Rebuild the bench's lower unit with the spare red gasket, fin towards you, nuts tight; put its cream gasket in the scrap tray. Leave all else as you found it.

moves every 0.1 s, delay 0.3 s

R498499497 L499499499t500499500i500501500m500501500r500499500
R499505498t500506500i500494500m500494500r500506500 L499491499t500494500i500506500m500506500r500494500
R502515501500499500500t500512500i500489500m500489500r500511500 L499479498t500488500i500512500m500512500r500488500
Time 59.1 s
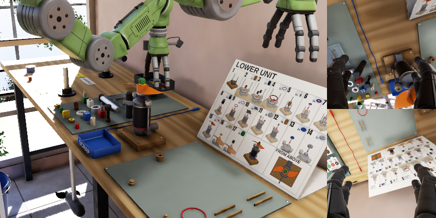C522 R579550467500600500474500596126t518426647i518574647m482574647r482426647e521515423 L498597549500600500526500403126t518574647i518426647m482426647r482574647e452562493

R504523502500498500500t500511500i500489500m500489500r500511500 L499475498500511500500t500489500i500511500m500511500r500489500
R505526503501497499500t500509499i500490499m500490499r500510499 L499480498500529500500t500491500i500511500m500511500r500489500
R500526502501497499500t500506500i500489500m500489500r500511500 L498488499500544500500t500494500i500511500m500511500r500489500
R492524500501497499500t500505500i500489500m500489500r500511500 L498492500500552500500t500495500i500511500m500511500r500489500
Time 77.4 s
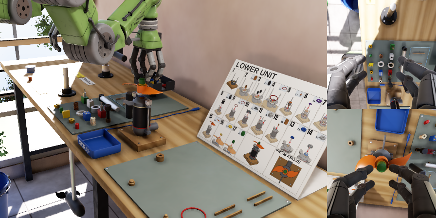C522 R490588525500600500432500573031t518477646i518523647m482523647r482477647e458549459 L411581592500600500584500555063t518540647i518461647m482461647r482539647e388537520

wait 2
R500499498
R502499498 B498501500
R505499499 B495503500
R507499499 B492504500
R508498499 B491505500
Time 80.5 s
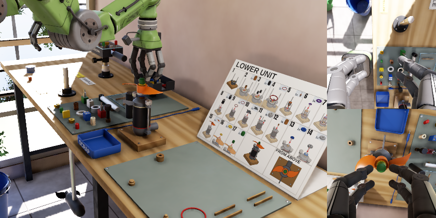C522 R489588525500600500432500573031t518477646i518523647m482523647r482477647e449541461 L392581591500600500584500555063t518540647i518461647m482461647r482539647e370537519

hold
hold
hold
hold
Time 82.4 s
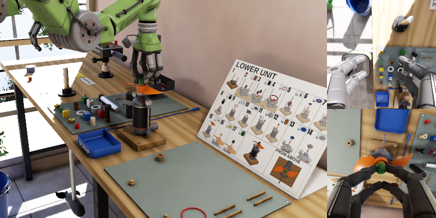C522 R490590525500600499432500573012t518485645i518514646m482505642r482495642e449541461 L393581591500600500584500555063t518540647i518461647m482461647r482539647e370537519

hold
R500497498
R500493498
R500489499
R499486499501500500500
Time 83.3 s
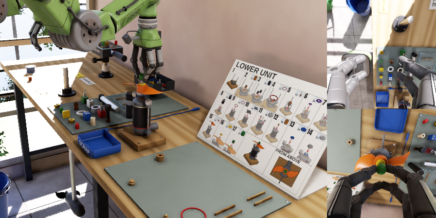C522 R489585526500600501432500573012t518486645i518514646m482504642r482495642e449541461 L392581591500600500584500555063t518540647i518461647m482461647r482539647e370537519

hold
hold
hold
hold
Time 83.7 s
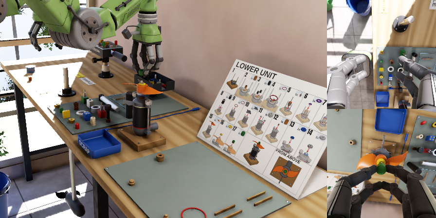C522 R490583526500600500432500573012t518486645i518514646m482504642r482495642e450540462 L393581591500600500584500555063t518540647i518461647m482461647r482539647e370537519

hold
hold
hold
hold
R508502486500501500500t500528485i500459473m500470480r500530480e504511495
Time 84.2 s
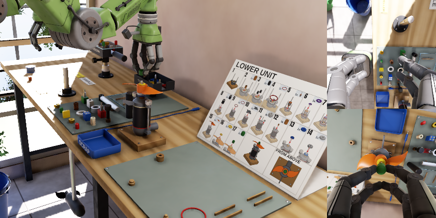C522 R489583525500600500432500573012t518486645i518514646m482504642r482495642e450540462 L393581591500600500584500555063t518540647i518461647m482461647r482539647e370537519

R517502472500503500500t500524488i500464478m500474484r500526484e508516488
R526505460500506500500t500522490i500467481m500477487r500523487
R531508456500508500500t500520490i500469483m500480488r500521488
R530522455500509500500t500519492i500471485m500481490r500519490
R526532460500510500500t500518492i500473486m500482491r500518491
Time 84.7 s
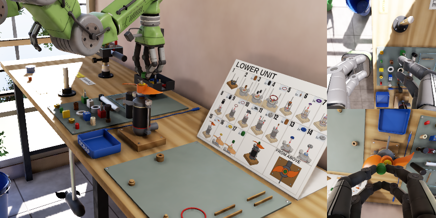C522 R494584519500600500434500575012t518485645i518514646m482505642r482495642e452546457 L392581591500600500584500555063t518540647i518461647m482461647r482539647e370538519

R520542468499511500500i500474487m500483491r500517491
R517547475500512500500t500517492m500484491
R514551478500512499500i500475488r500516492
R513553479500512499500t500517493m500485492
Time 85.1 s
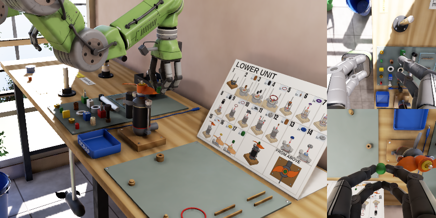C522 R508597501499600500446500584013t519485646i518514646m482505643r482495643e455551447 L393581591500600500584500555063t518540647i518461647m482461647r482539647e370538519

R513553479500511499500
R513553480501509499500i500476488r500515492
R510550484501507499500
R507545489501505499500i500476489
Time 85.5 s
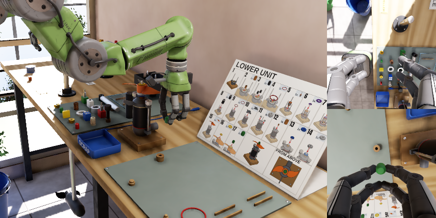C522 R513616494499600499460500591013t519485646i518514646m482505643r482494643e456554442 L393581591500600500584500555063t518540647i518461647m482461647r482539647e370538519

R503532494
R500518498500501499500
R499506500
hold
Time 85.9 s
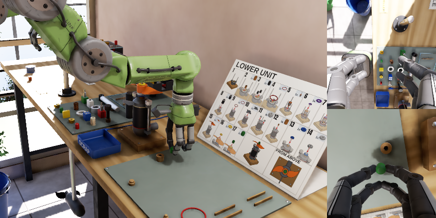C522 R517637488499600500468500595013t519485646i518514646m482505643r482494643e460551442 L393581591500600500584500555063t518540647i518461647m482461647r482539647e370538519

hold
R499501499
hold
hold
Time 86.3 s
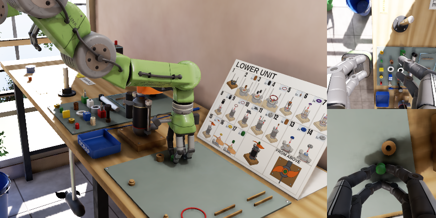C522 R517639488500600500469500595013t519485646i518514646m482505643r482494643e460551442 L392581591500600500584500555063t518540647i518461647m482461647r482539647e370538519

R500499499
hold
hold
hold
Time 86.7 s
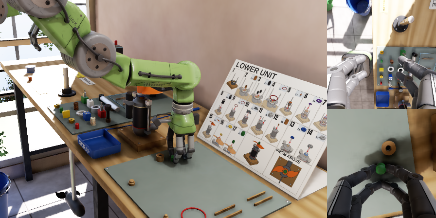C522 R518639488500600500469500595013t519485646i518514646m482505643r482494643e460550443 L393581591500600500584500555063t518540647i518461647m482461647r482539647e370538519

hold
Rt500516493i500478490m500486493r500514493
R498500499t500508497i500489496m500493497r500507497
R498501499t500499500i500499500m500501500r500499500
Ri500501500m500502500r500498500
R499501498t500499500i500502500m500503500r500497500
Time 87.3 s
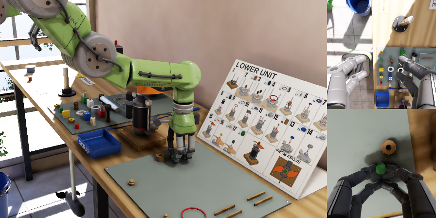C522 R518639488500600500469500595013t519484646i518514646m482505643r482494643e460550443 L393581591500600500584500555063t518540647i518461647m482461647r482539647e370538519

Rt500499500i500502500r500497500
Rt500497500i500504500m500503500r500497500
Rt500492500i500509500m500511501r500489501
Rt500490500i500510500m500513502r500488502
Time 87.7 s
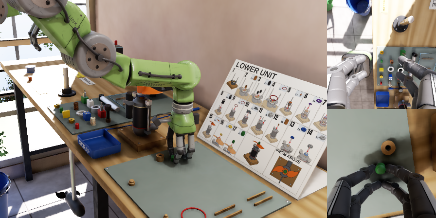C522 R518639488500600500469500595017t519483646i518515646m482508644r482491644e460550443 L393581591500600500584500555063t518540647i518461647m482461647r482539647e370538519

Rt500491501i500510501m500511502r500490502
Rt500493501m500506502
Rt500499501i500503501m500503501r500497501
Rt500504499i500494499m500494499r500506499
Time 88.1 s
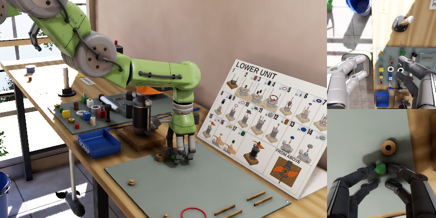C522 R518639488500600500469500595033t519474646i518523645m482520645r482480645e460550443 L393581591500600500584500555063t518540647i518461647m482461647r482539647e370538519

R498491498t500512497i500484496m500485495r500516495
R498475499t500518494i500475491m500477490r500524490
R495457504501497500500t500515496m500483493r500517493
R490447510500493500500t500493503i500513504m500515505r500484505
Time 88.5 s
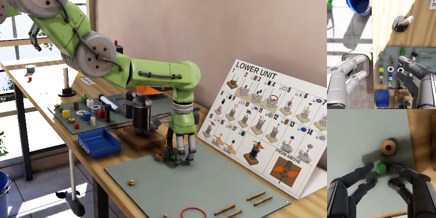C522 R517638488500600500469500595025t519478645i518519645m482516644r482484644e460551442 L393581591500600500584500555063t518540647i518461647m482461647r482539647e370538519

R485443515500489500500i500520508
R483441518500486500500r500485505
R482442519499484501500t500496501i500507502
R483442520499483501500
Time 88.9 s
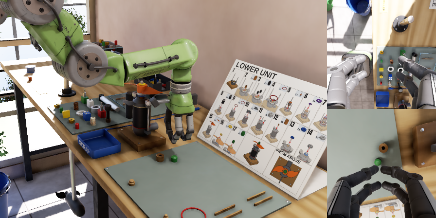C522 R514618492501600500460500592020t519481645i518516645m482516645r482483645e455555441 L393581591500600500584500555063t518540647i518461647m482461647r482539647e370538519

R480445523500483501500
R476450527500483501500
R470462533499484501500
R464477540499484501500
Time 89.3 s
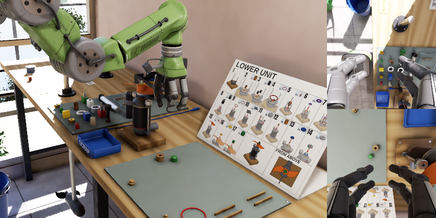C522 R505593502501600501438500578030t519477646i518523647m482522646r482477647e454553446 L393581591499600500584500555063t518540647i518461647m482461647r482539647e370538519

R462496541500487501500
R466513536500490500500
R477521524500493500500
R490521510
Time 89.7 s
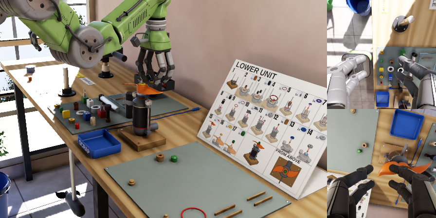C522 R491586517500600500423500564030t519477646i518523647m482523646r482477647e450548456 L392581591500600500584500555063t518540647i518461647m482461647r482539647e370538519

R498514501
hold
hold
R499499498501500500500
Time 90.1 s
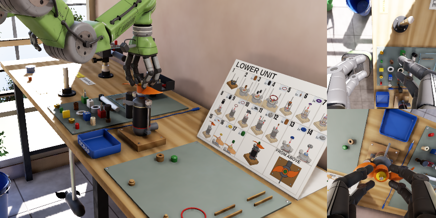C522 R486594522500600499421501561031t519477646i518523647m482523646r482477647e447548458 L393581591500600500584500555063t518540647i518461647m482461647r482539647e370538519

hold
Ri500499500r500501500
R500499499t500506500i500495500m500495500r500505500
Rt500510500m500491500
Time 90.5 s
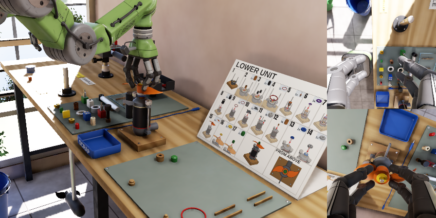C522 R486594522500600500421500561031t519477646i518523647m482523646r482477647e447549458 L393581591500600500584500555063t518540647i518461647m482461647r482539647e370538519

R500499499t500505500i500495500m500496500r500505500
Rt500505500i500495500m500496500r500505500
Rt500502500i500495500m500497500r500505500
Rt500504499i500495498m500495499r500505498
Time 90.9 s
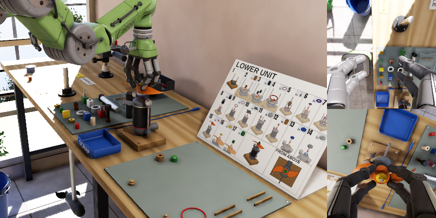C522 R486594523500600500421500561018t519484646i518518647m482517646r482483647e447548458 L393581591500600500584500555063t518540647i518461647m482461647r482539647e370538519

Rt500501500i500498500m500498500r500502500
Rt500502499i500496499m500497499r500503499
Rt500506498i500492497m500493497r500508497
Rt500509496i500487495m500488495r500513495
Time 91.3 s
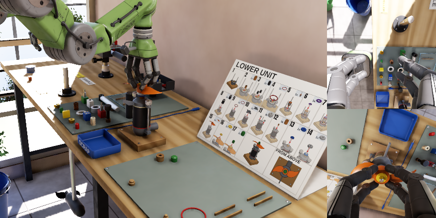C522 R486594523500600500421500561012t519487646i518514646m482514646r482486646e447548458 L393581591500600500584500555063t518540647i518461647m482461647r482539647e370538519

hold
hold
R500496498r500510496
R499490498
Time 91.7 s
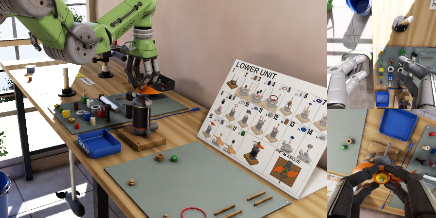C522 R486594523500600500421500561008t519488646i518512646m482512645r482489646e447548458 L393581591500600500584500555063t518540647i518461647m482461647r482539647e370538519

R499484499
R500482499
R500481498
R500481498
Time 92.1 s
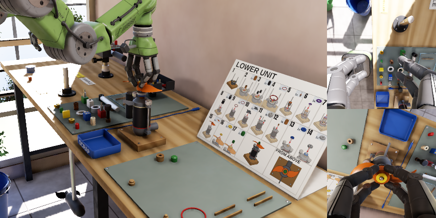C522 R486590523500600500421500561008t519489646i518512646m482512645r482489645e447548459 L393581591500600500584500555063t518540647i518461647m482461647r482539647e370538519

R499485498
hold
hold
R500499498
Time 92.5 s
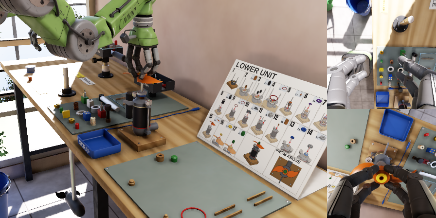C522 R486584523500600500421500561008t519489646i518512646m482512645r482489645e448546460 L393581591500600500584500555063t518540647i518461647m482461647r482539647e370538519

hold
hold
R500497499
R500496499
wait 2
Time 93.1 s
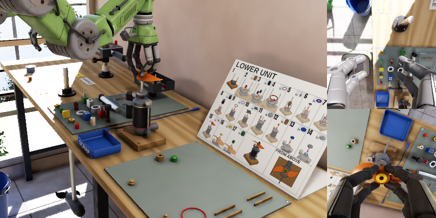C522 R486583523500600500421500561008t519489646i518512646m482512645r482489645e448546460 L393581591500600500584500555063t518540647i518461647m482461647r482539647e370538519

R509498495e507502502
R520498492
R530502490
R537507489
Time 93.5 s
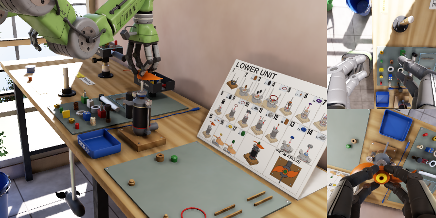C522 R487583523500600500420500561008t519489646i518512646m482512645r482489645e449546460 L393581591500600500584500555063t518540647i518461647m482461647r482539647e370539519

R539514487
R538517486501500500500
R534521483
R529524479
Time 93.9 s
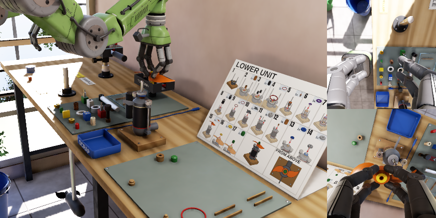C522 R500585519500600500421500561008t519489646i518512646m482512645r482489645e456543460 L393581591500600500584500555063t518540647i518461647m482461647r482539647e371539519

R519527473
R509529467
R498528465
R491526464
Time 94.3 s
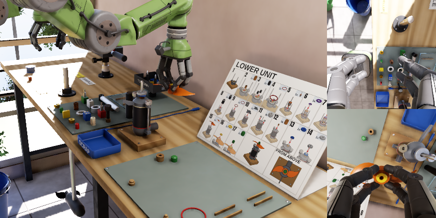C522 R514594513499600500421499561008t519489646i518512646m482512645r482489645e462542455 L393581591500600500584500555063t518540647i518461647m482461647r482539647e370539519

R486525464
R484525464
R484525465
R484526465
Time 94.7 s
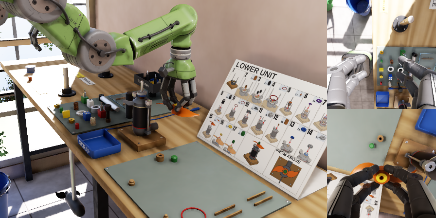C522 R513607497500600501420499561008t519489646i518512646m482512645r482489645e456554444 L393581591500600500584500555063t518540647i518461647m482461647r482539647e370539519

R485526465
R485526465
R485526466
R486527468
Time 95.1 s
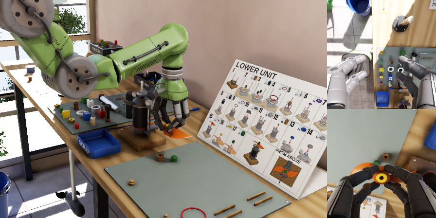C522 R507617484500600501420499561008t519489646i518512646m482512645r482489645e447564433 L393581591500600500584500555063t518540647i518461647m482461647r482539647e371539519

R490527478
R495526489
R498521496
R500514499
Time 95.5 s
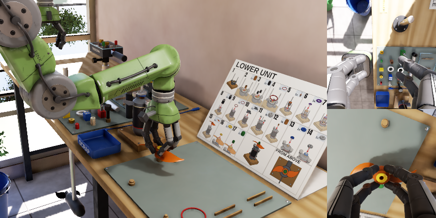C522 R501629471500600501421499561008t519489646i518512646m482512645r482489645e439570425 L393581591500600500584500555063t518540647i518461647m482461647r482539647e371539519

R500506500
hold
hold
hold
